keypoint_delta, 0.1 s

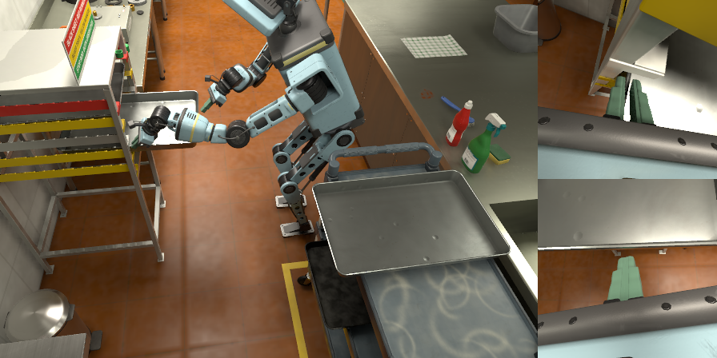R -274 1182 1536, -67 70 -24, -32 1 95, 0. L -530 1163 1264, -65 76 6, -14 -20 97, 8. Base. Camera 2023, 2 73 68, 100 -3 0

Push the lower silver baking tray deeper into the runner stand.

R484510498498498500498498500 L500499501501502493499499508
